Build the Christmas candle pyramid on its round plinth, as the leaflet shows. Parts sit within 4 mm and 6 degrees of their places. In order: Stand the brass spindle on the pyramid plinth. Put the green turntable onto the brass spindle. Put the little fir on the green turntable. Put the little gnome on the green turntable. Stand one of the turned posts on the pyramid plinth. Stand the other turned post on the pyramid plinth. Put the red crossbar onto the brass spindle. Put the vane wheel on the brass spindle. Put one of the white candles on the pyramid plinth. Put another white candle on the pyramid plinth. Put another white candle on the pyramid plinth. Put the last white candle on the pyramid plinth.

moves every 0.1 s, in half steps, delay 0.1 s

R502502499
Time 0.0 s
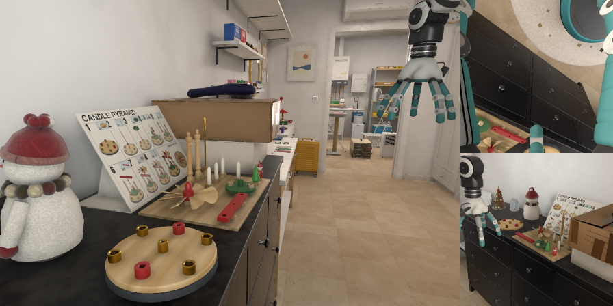C512 R630516449500600500448500415158t500410647i585472647m553573647r447573647l415472647e644396367

B502500500
B508499500
B517498500
B526497500
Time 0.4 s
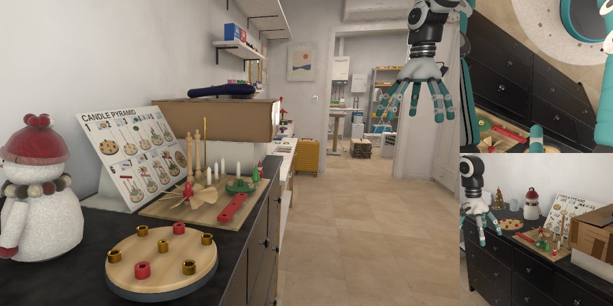C512 R628516450500600500448500415158t500410647i585472647m553573647r447573647l415472647e641396369

B533496500
B539495500
B544495500
B548494500
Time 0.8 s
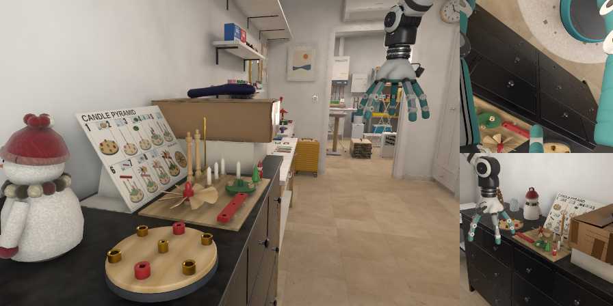C512 R615516461500600500448500415158t500410647i585472647m553573647r447573647l415472647e628396379

B551494500
B552494500
B552494500
B550494500
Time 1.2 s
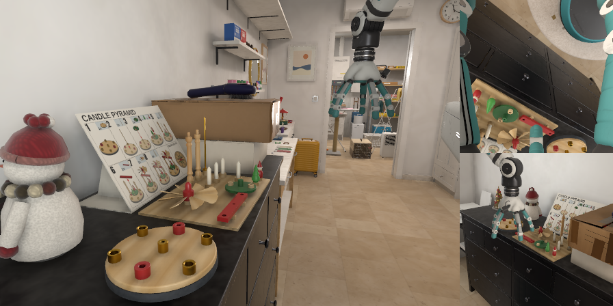C512 R597516475500600500448500415158t500410647i585472647m553573647r447573647l415472647e611396393

B547494500
B542495500
B537496500
B530497500
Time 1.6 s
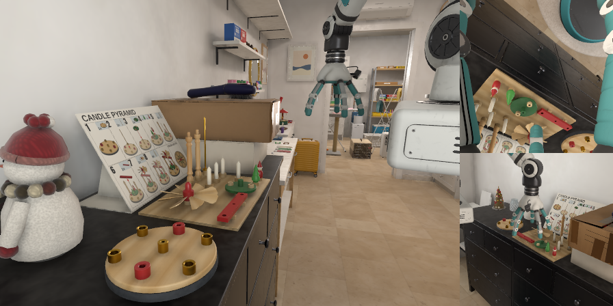C512 R582516486500600500448500415158t500410647i585472647m553573647r447573647l415472647e596396404

B522497500
B514498500
hold
hold
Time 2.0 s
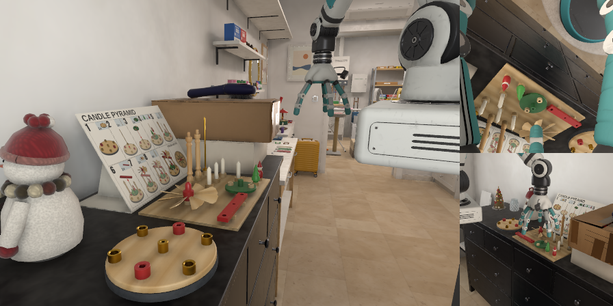C512 R577516491500600500448500415158t500410647i585472647m553573647r447573647l415472647e591396408

hold
R479492500t500503500i497501500m498497500r502497500l503501500 B500500500
R453486501500504500500t500507500i493502500m496494500r504494500l507502500
R429480497500512500500t500510500i491503500m494492500r506492500l509503500
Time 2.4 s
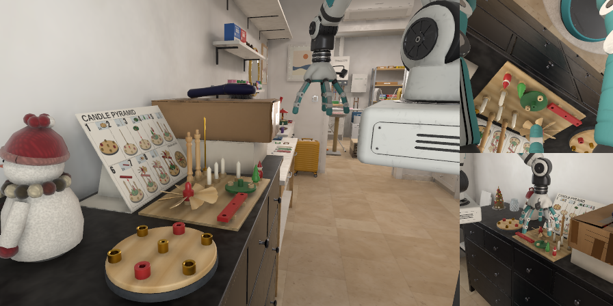C512 R573514490500600500447500415157t500413647i582473647m551570647r449570647l418473647e589396408

R413478493500518500500t500511500i490503500m494492500r506492500l510503500
R401476495500524500500t500509500i490503500m494492500r506492500l510503500
R395476497498530501500t500506500i490504500m494491500r506491500l510504500
R392478503500534503500t500505500i490504500m494491500r506491500l510504500
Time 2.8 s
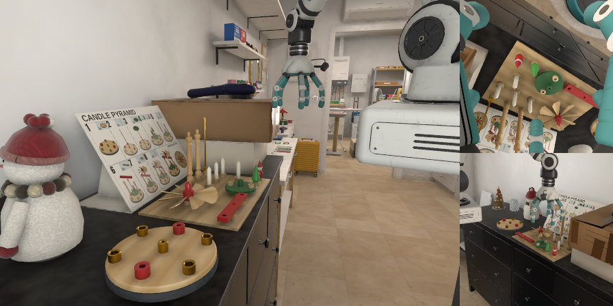C512 R552509490501600500433500426132t500425647i570477647m543560647r457560647l430477647e584397408

R393482507500534503500t500505500i490504500m494491500r506491500l510504500
R394484511500536500500t500506500i490503500m493491500r507491500l510503500
R394488517500538500500t500507500i489503500m493491500r507491500l511503500
R395492521500538503500t500508500i489503500m493491500r507491500l511503500
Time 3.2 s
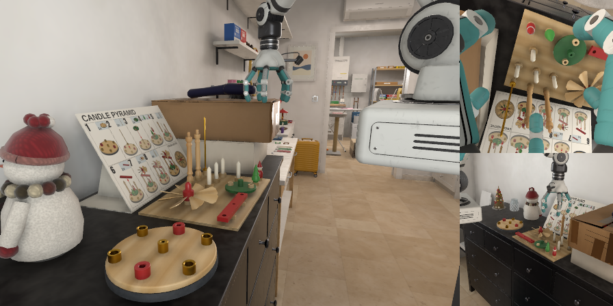C512 R528505493501600500415501447110t500432647i558481647m536549647r464549647l442481647e575401414

R399496526500536503500t500509500i489503500m493491500r507491500l511503500
R400500530501536502500t500509500i489504500m493491500r507491500l511504500
R399504533501536502500t500509500i489504500m493490500r507490500l511504500
R404510535501534502500t500509500i489504500m493490500r507490500l511504500
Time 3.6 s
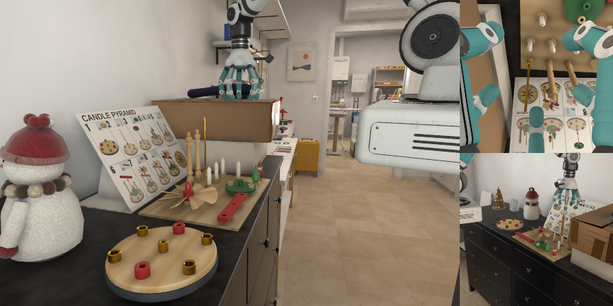C512 R505505499501600500404500472086t500443647i546485647m528539647r472539647l454485647e563409423

R412516536501530502500t500509500i488504500m493490500r507490500l512504500
R431518533500524503500t500510500i488504500m493490500r507490500l512504500
R448518526500518503500t500511500i488504500m493490500r507490500l512504500
R462518520501514502500t500511499i488504499m493490499r507490499l512504499
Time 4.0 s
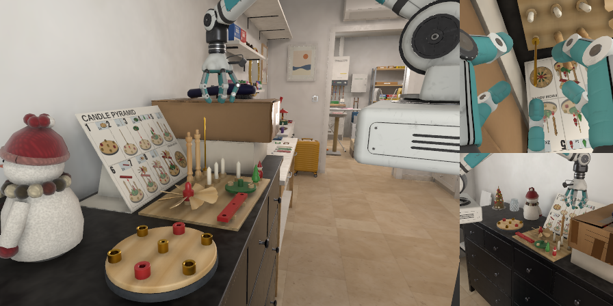C512 R489508507500600500400500491060t500455647i533490647m520528647r480528647l467490647e553421431

R465518517501510502500t500512499i488504499m493490499r507490499l512504499
R467522517501510502500t500512500i488504500m493490500r507490500l512504500
R472526516500510500500t500512500i489503500m493491500r507491500l510503500
R478532514500510500500t500511500i495501500m497496500r503496500l505501500
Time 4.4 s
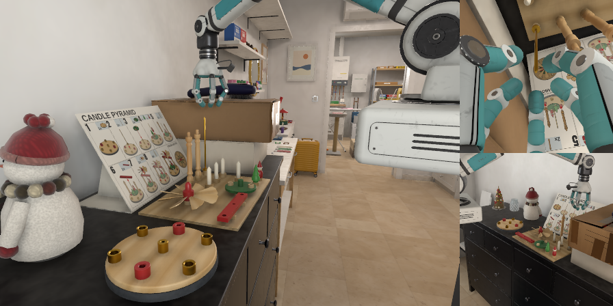C512 R482513510500600500400500499032t500469647i520494647m512517647r488517647l480494647e547430435

R484532509501508502500t500511500i496501499m497496499r503496499l504501499
R493520504t500511500
R500506500t500501499i495502498m497495498r503495498l505502498
Rt500504497i490504495m494491495r506491495l511504495
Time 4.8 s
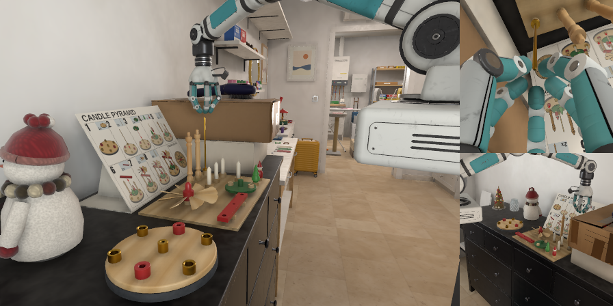C512 R479517512500600500400500502018t500481647i516495646m509513646r491513646l484495646e545434437

Rt500502500i500500501m500500501r500500501l501500500
Rt500503499i499500499m499499499r501499499l501500499
Rt500506498i494502496m496495496r504495496l505502496
R503510500t500499501i503500501m502502501r498502501l497500502
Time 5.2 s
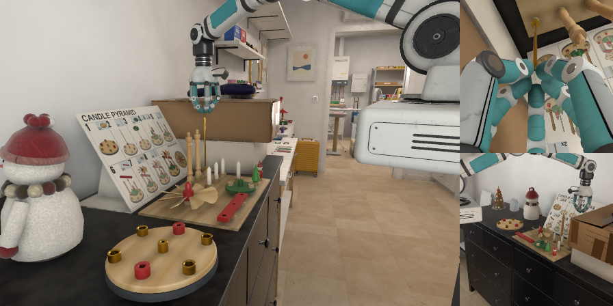C512 R479517512500600500400500502011t500483645i511496644m507510644r493510645l489496644e545434437

R503528500500502500500t500498501i502500501m501502501r499502501l497500501
R503548500t500502499i497502498m498497498r502497498l503502498
R501562502t500509496i488504493m492490493r508490493l512504493
R503570500t500510494i486505491m491488491r509488491l514505491
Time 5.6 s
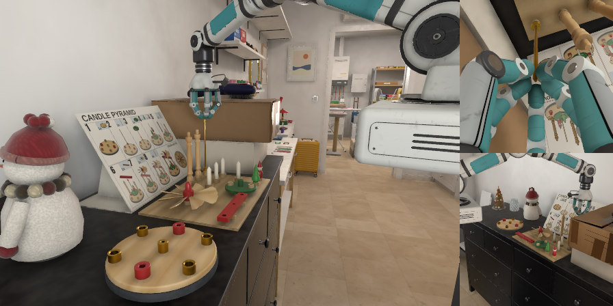C512 R479526512500600500400500503007t500486644i510496643m506508644r494508644l490496643e544437438

R503572497t500508496i488504493m492489492r508489492
R503572497t500499500i496502498m497497498r503497498l504502498
R503574497t500499501i493503496m496496497r504496498l506503497
R502566499t500501500m496495496r504496497
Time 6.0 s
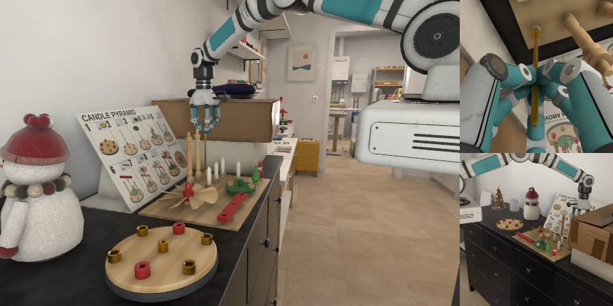C512 R479540512500600500400500503003t500488643i509497643m505506643r495506642l491496643e542443440

R502548499l507504496
R503526497t500501499i493503496m496495497r504496497l506504496
Rt500499500i495503497m497497498r503497498l505504497
Ri496503498r503498499l504503498
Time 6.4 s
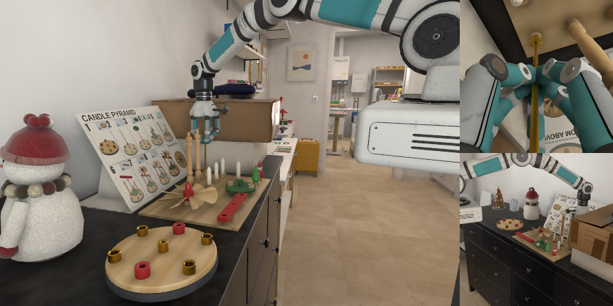C512 R479546512500600500400500503003t500488643i509497643m505506643r495506643l491496643e541446441

R503506500t500499501i496502498m498498499r502498499l503503498
Rm498497498r503497498l504502498
Rt500504498i492503495m495493495r505493495l508503495
Rt500506497i489504493m493491493r507491493l511504493
Rt500507496i487505492m492490492r508490492l512505492
hold
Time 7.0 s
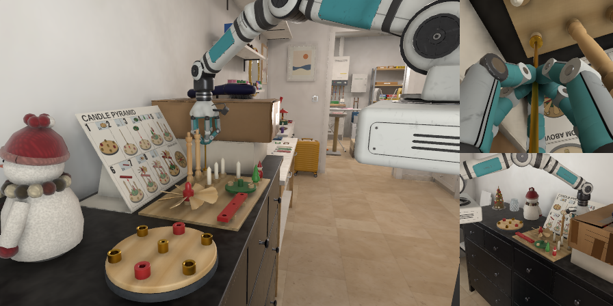C512 R479547512500600500400500503001t500489643i509497643m505506643r495506643l491496643e541446441

R503496497
R503486497l512505492
R502470499
R503456497
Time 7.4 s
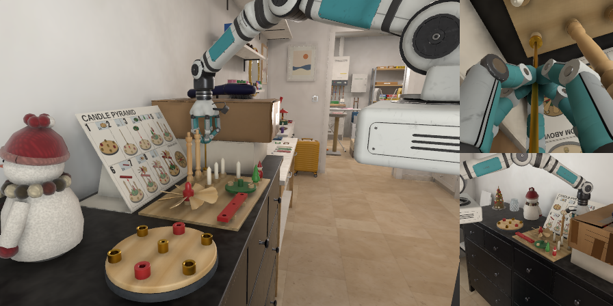C512 R479544512500600500400500503001t500489643i508497644m505506643r495505643l491496644e542444441

R508450485
R515446466
R522446442
R523450420i488504492
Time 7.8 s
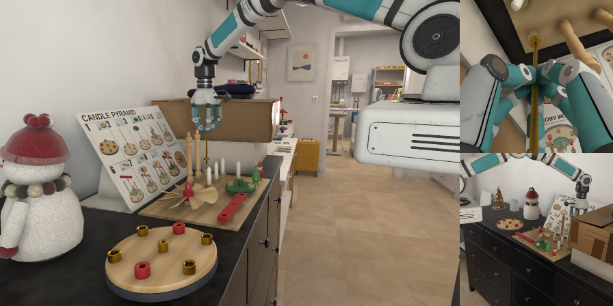C512 R482533506500600500400500503001t500489643i508497644m505506643r495505643l491496644e545432435

R522456402499500498500
R517464394
R509474390500502497500
R502480388
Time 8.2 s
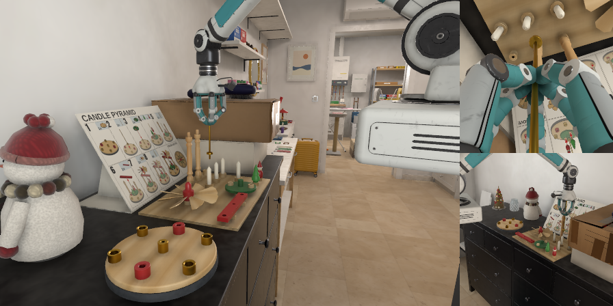C512 R485524484500600501400500504001t500489643i508497644m505506643r495505643l491496644e551416421

R497486389499502498500
R495492389t500505498
R490496390499502498500
R486500388499504498500
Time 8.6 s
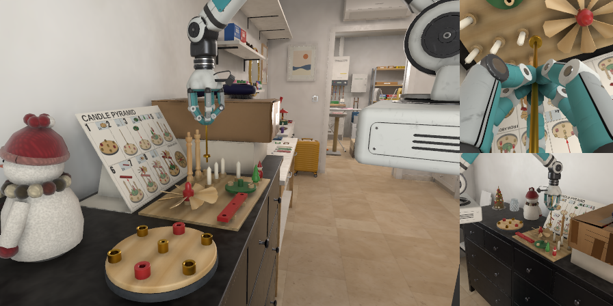C512 R483522460501600501400501505001t500489643i508497644m505506643r495505643l491496644e554407409

R485504390
R483506391498502501500t500505497
R482508392498504501500
R480512391
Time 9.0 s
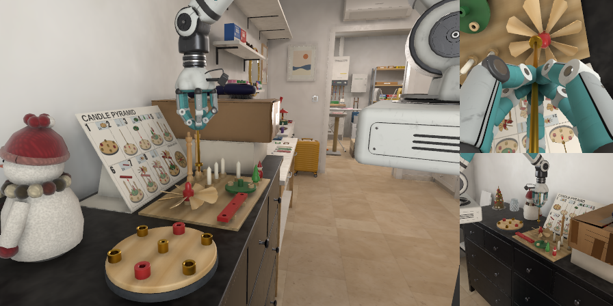C512 R479523436501600501400501508001t500489643i508497644m505506643r495505643l491496644e554404399

R482514392498502501500
R482516392498502501500
R483518394498504501500
R484520392
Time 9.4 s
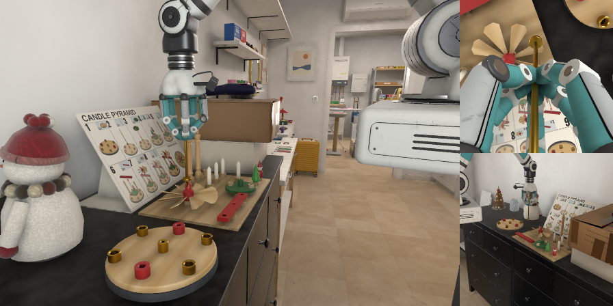C512 R474527412501600501401501510001t500489643i508497644m505506643r495505643l491496644e552403391

R484522392498502501500
R487524393498502501500
R490526396498502501500
R494524400498502501500
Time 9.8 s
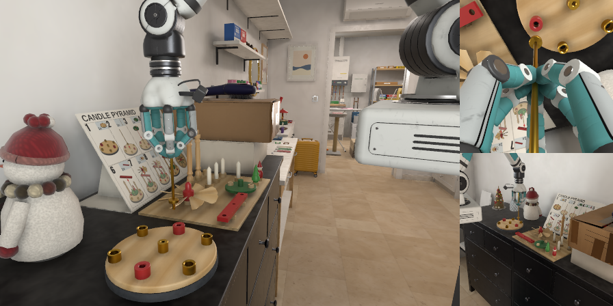C512 R470532389500600501401500512001t500489643i508497644m505506643r495505643l491496644e548405383

R498522415498502501500
R501518436498502501500
R503510461
R503504485
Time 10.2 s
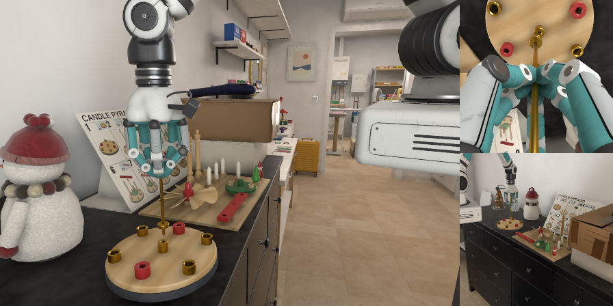C512 R469535374500600501401500513001t500489643i508497644m505506643r495505643l491496644e546406377

hold
R504500502
hold
R501502502
R501504504497500500500
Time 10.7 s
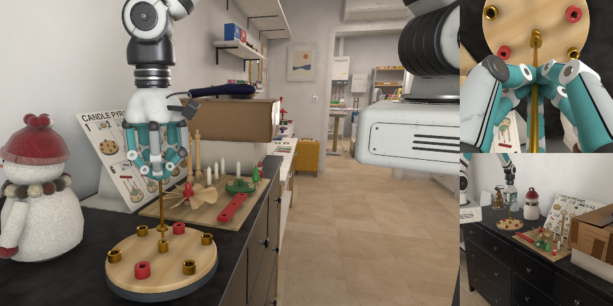C512 R470535373500600500401500513001t500489643i508497644m505506643r495505643l491496644e546406377

R501504504
R501506504
R503508503
R503510500i488503492
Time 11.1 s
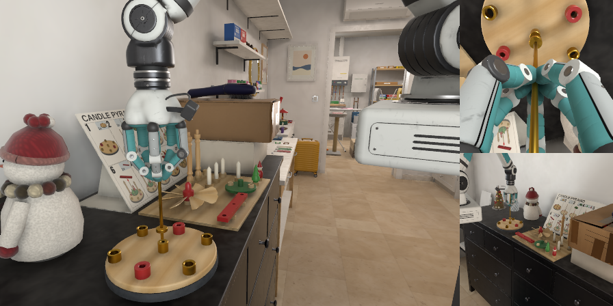C512 R469537374500600499401501513001t500489643i508497644m505506643r495505643l491496644e545407378

R503512500
R503514500500500500500
R504516502
R503518500
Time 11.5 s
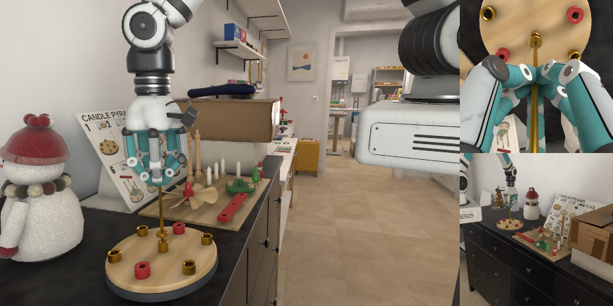C512 R469539374501600499401501513001t500489643i508497644m505506643r495505643l491496644e543408378

R503516500
hold
hold
Rt500505496
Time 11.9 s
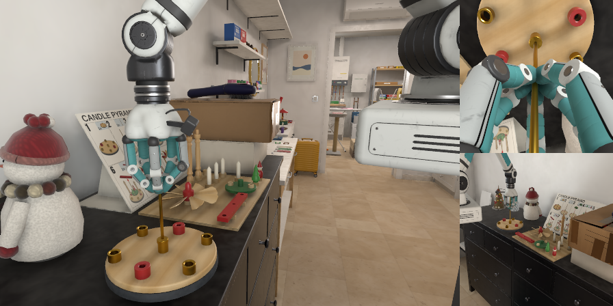C512 R469542374501600499401501513001t500489643i508497644m505506643r495505643l491496644e542409378

hold
hold
R504500502
Rt500505497
R504500502
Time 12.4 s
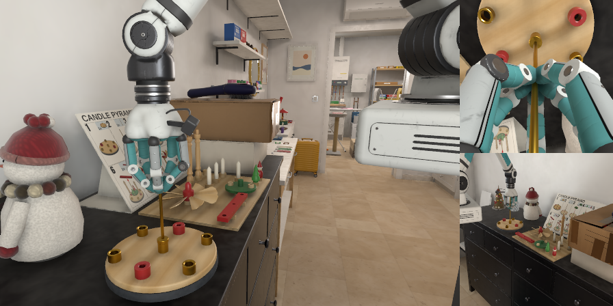C512 R469542374501600499401501513001t500489643i508496644m505505643r495506643l491496644e542409378

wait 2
Rt500495499i503499500m502503500r498503500l497499500
hold
Ri504499500l496499500
Rt500495501i507498504m504506504r496506504l493498504
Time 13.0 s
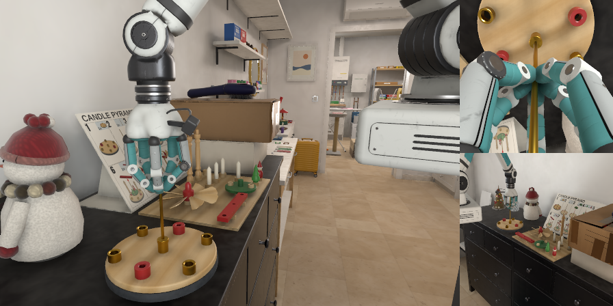C512 R469542374501600499401501513007t500485642i510496644m506507642r494507643l489496644e542409378

Rt500496503i507498504m504506504r496506504l493498504
Rt500495503i507498503m504506503r496506503l493498503
Rt500496503i508498503m504507503r496507503l492498503
Ri508498503m504507503r496507503l492498503
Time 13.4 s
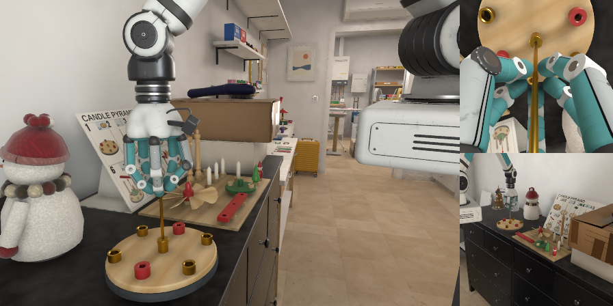C512 R469542374501600499401501513020t500480645i518493647m510513646r490513647l482494647e542409378

R504502502t500498502i508498503m504507503r496507503l492498503
Rt500499501i508498503m505507503r495507503l492498503
Ri508498502m505506502r495506502l492498502
Ri508498502m505507502r495507502l492497502
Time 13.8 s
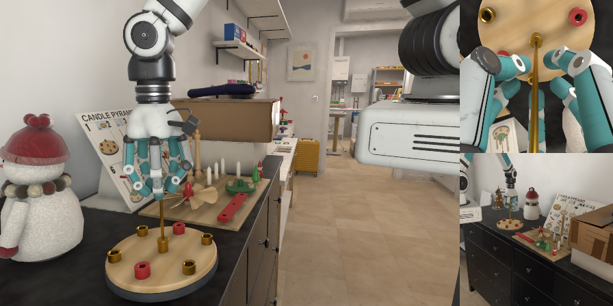C512 R469542374501600499401501513034t500478647i527491651m515521650r485521650l473491651e542409378

R503498500i515495503m509512503r491512503l485495503
R503480500i515495502m509512503r491512503l485495502
R503458500i515495502m509513502r491513502l485495502
R504432502i515495501m509513501r491513501l485495501
